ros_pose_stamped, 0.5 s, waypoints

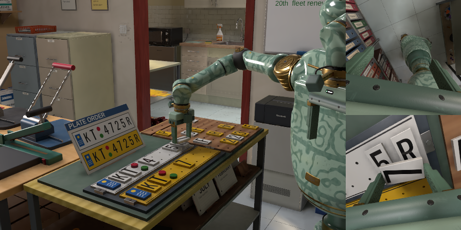R 318 -591 76, 1 1 -100, -92 -39 -1, 75. L 364 266 357, 0 0 -100, 0 -100 0, 110. Base. Camera 939 810 629, -37 -89 -28, -92 38 -1
right_pose: {position: {x: 0.3185, y: -0.5910, z: 0.0763}, orientation: {x: -0.832, y: 0.554, z: -0.001, w: 0.006}}
right_gripper: {position: 0.0749}
left_pose: {position: {x: 0.3643, y: 0.2659, z: 0.3569}, orientation: {x: -1.000, y: 0.000, z: 0.001, w: 0.000}}
left_gripper: {position: 0.1100}
base: {forward: 0.0000, left: 0.0000, turn_left: 0.000}

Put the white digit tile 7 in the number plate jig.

right_pose: {position: {x: 0.4063, y: -0.5494, z: 0.0762}, orientation: {x: -0.516, y: 0.857, z: 0.002, w: 0.009}}
right_gripper: {position: 0.0650}
left_pose: {position: {x: 0.3645, y: 0.2661, z: 0.3568}, orientation: {x: -1.000, y: 0.000, z: 0.001, w: 0.000}}
base: {forward: 0.0000, left: -0.0001, turn_left: 0.000}
